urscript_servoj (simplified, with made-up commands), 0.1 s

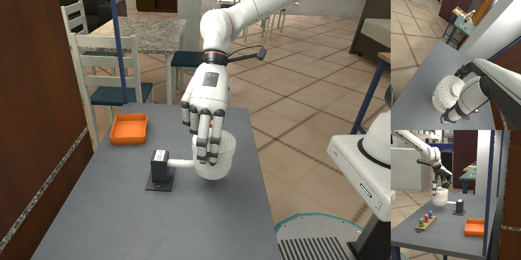R joints 13 19 100 20 76 -125, 595 11 152, -2 0 -100, 32 95 -1, 127, tips 21 -8 177, 34 140 178, 9 141 178, -14 57 91, -30 55 84. Torso joints 493. Base. Camera 700 584 563, -8 -83 -55, -100 8 3
servoj([0.2320, 0.3382, 1.7531, 0.3515, 1.3180, -2.1878])
rq_move(17)
set_thumb([0.021, -0.008, 0.177])
set_index([0.034, 0.140, 0.178])
set_middle([0.009, 0.141, 0.178])
set_ring([-0.014, 0.057, 0.091])
set_little([-0.030, 0.055, 0.084])
set_torso([0.493])
set_base([0.000, 0.000, 0.0000])

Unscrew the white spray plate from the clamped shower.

servoj([0.2205, 0.1912, 1.9499, 0.5368, 0.9649, -1.8197])
set_index([0.034, 0.141, 0.178])
set_ring([-0.014, 0.057, 0.093])
set_base([0.000, 0.000, -0.0001])
